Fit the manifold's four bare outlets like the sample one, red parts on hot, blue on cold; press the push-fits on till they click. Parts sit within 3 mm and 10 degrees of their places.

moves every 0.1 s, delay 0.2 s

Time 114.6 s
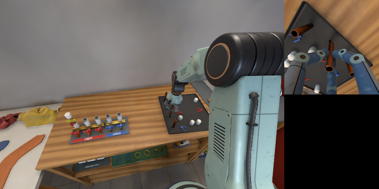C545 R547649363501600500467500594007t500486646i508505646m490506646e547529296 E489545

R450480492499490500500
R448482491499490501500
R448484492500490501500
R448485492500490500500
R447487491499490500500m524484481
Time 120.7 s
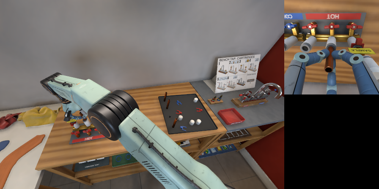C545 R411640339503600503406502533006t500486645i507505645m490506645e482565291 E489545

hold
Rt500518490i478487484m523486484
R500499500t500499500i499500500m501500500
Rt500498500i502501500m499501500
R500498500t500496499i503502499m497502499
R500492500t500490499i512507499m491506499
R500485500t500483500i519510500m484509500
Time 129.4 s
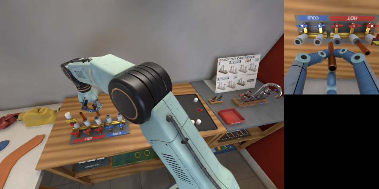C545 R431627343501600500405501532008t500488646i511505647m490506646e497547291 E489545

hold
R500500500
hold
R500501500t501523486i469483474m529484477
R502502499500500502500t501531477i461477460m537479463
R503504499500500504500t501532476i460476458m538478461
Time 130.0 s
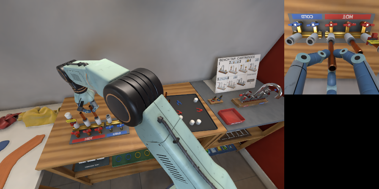C545 R428629343500600500405500532008t500488646i510507647m490506646e496548291 E489545

R503504499499500505500t501532475i461475457
R502505500t501532476m538479462
R500506500
R500506500
R500506499
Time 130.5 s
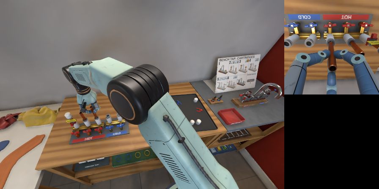C545 R429631343495600499405495532007t500489645i509508646m490506645e498546291 E489545

R500505500i462473457
R500505500
R500505500t501529480i465474463m535481467
R500506500t501524485i470477471m530484475
R500506500t501523486i471477473m529485477
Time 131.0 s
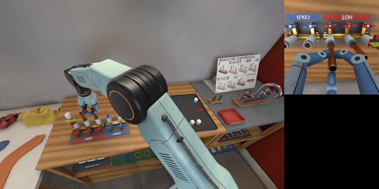C545 R429634343495600499405496532007t500489645i509508646m490506645e498547292 E489545

R500506500
R500505500t501524485
R500505500
R500505500
R500506500
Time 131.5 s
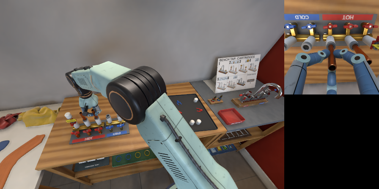C545 R429637343495600499405496532007t500488646i510507646m491506646e497548292 E489545

R500506500
R500506500
R500506500t501526483i469476470m530484475
R500508499t501529480i466475465m533482470
R500510500t501531477i463473459m536480465
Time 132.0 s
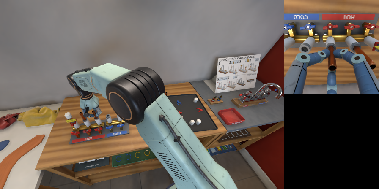C545 R429640343495600499405495532007t500488646i510507646m491506645e496549293 E489545

R500512500t501533475i462473456m537480463
R500514499t501532476m537480464
R499501501500500500500t500532476i461476459m537478462
R499500500
hold
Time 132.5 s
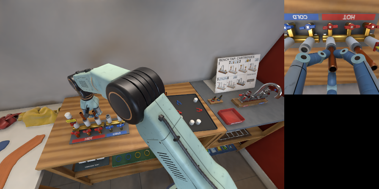C545 R429640343494600500406495532007t500489645i509507646m491506645e496549293 E489545

hold
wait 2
R500499499
R500497499
R500496499
hold
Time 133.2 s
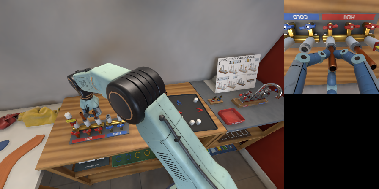C545 R429640343495600499405495532007t500488645i509508646m491506645e497548292 E489545

hold
R500498499t500518490i477485483m522487484
Rt500501500i499500500m501500500
Rt500498500i502501500m498501500
R500498500t500496499i503502499m497502499
R500492500500500499500t500490499i510505499m491505499
R500484500t500482500i517508499m485508500
R500474500t500486501i513506500m487507501
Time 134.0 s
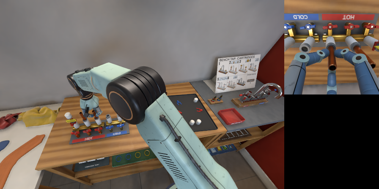C545 R429639343494600499405495532014t500485645i512509646m487508646e497548292 E489545

R503470501t500493501i508503500m492504501
R516475505i502500501
R530485510
R543492515
R550497517500500499500
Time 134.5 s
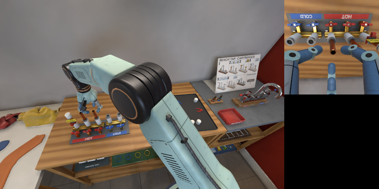C545 R434626345495600500405495532044t500470646i526515646m474515646e503542291 E489545

R553499517
R554501518
R552502518
R553503518500500498500
R553504518
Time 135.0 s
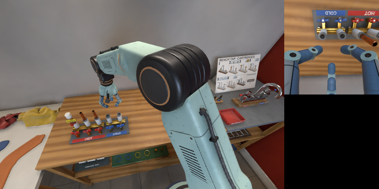C545 R461625354495600500405496532043t500470646i526515647m474515646e518533291 E489545

R552505517
R552505518
R553506518
R553507518500501498500
R551508517
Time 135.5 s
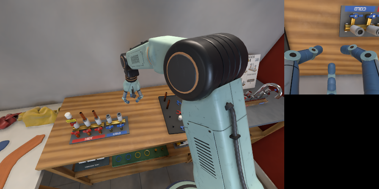C545 R487627363497600500405497532043t500470646i526515647m474515646e527531293 E489545

R552510517
R551510517
R551511518501500499500
R552513518
R551515517500500498500
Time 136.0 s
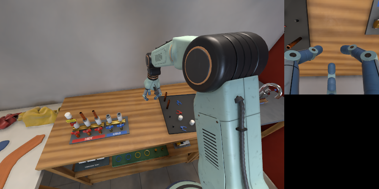C545 R519632373498600500406498533043t500470646i526515647m474515646e539532299 E489545

R549517517
R542520515
R534522511501500499500
R521519507
R508513503
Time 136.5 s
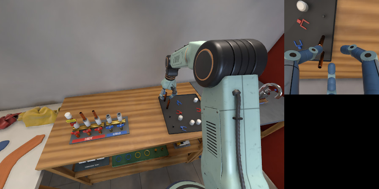C545 R544642382499600500406500533043t500470646i526515647m474515646e548538307 E489545

R502507501
hold
hold
hold
R500507500t500504500i495497500m504498500
R500516499
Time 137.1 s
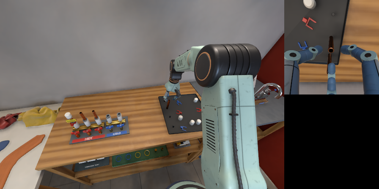C545 R548647384500600500406500533043t500470646i526515647m474515646e549540309 E489545

R500525499t500504500i495497500m504498500
R500527500t500504500i495497499m504498500
R500522500t500504500i495497499m504498500
R500515500t500504500i495497500m504498500
R500508499t500504500i496498500m504497500
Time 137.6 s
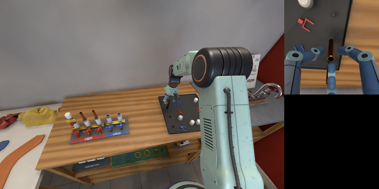C545 R548657384500600500406500533031t500476646i520511647m479512646e549545313 E489545

Rt500504500i496498500m504497500
R500500500t500504500i496497500m504497500
Rt500504500i496498500m504498500
Rt500504500i496498500m504498500
Rt500504500i496498500m504498500
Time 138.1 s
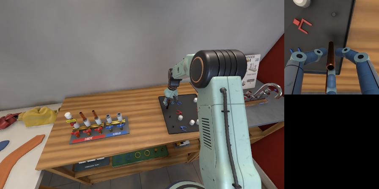C545 R548660383500600500406500533018t500482646i514508647m485509647e549546314 E489545

Rt500504500i496497500m504498500
Rt500499500i500499500m504497500
Rt500504498i494496496m506497497
Rt500513493i484491489m515491490
R500499500t500517491i480489486m518490487
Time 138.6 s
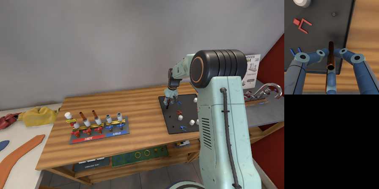C545 R548660383500600500406500533012t500484647i511506647m488506647e549545314 E489545

R500493500t500516492i481489488m516491489
R499485500i482489488
R496476499
R491470497
R478470492i481488487m517490489
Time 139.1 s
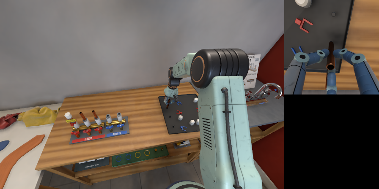C545 R548656383500600500406500533008t500486646i510506646m490506646e549543311 E489545

R465471488t500517491i479486485m519489487
R457475485t500519489i477485482m521487484
R456481484499499500500t500520488i476484481m522487483
R455484484
R453485484
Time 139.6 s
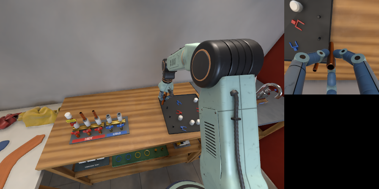C545 R532641378501600501405500533008t500486646i509506646m490505645e541534302 E489545

R453486483
R453488483t500518490i479485484m519489487
R453489483t500519489i477484482m520488485
R453490483t500520488i476484481m522487484
R452490483
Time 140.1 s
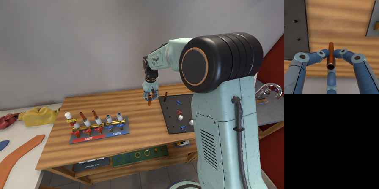C545 R506633368501600500405500532008t500486646i510506646m491505645e532531295 E489545

R452491484i476483481
R452492483
R451493483
R451494483
R452495483
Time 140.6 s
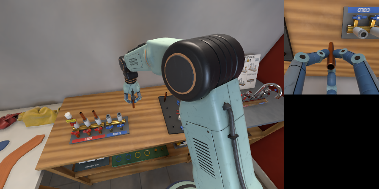C545 R480628359500600500405500532008t500486646i510506646m491505645e522532292 E489545

R452496483
R453498484
R459501486
R466503488
R478506492
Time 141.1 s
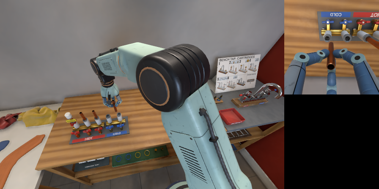C545 R454626350500600500405500532008t500486646i510506646m491505645e510537290 E489545

R489506496
R496504498
hold
Rt501520488i476482481m521487485
hold
